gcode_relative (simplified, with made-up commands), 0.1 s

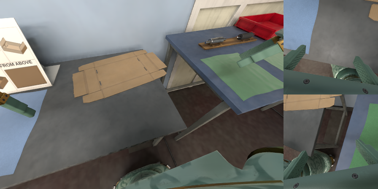R 398 -422 216, 34 42 -84, 46 -85 -23, 110. L 430 300 160, 0 0 -100, 0 -100 0, 110. Base. Head -17 54. Camera 234 -22 398, 56 -17 -81, -29 -96 0

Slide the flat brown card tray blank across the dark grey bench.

T1 G91 G1 X15.9 Y19.0 Z10.7 A1.6 B-4.8 C4.9 S110.0
